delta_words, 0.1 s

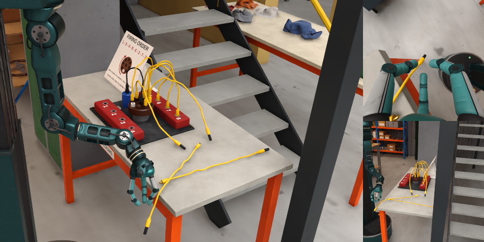R -76 1083 1279, 11 89 -45, -86 31 40, 30, tips 0 -23 152, 20 12 153, -20 11 152. Base. Camera 1952, 3 50 87, 100 -6 0

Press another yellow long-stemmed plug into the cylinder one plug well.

R right 4 down 29 away 1 tipaway 4 ccw 1 tipright 2t500500500i500500500m500500500 B500500500
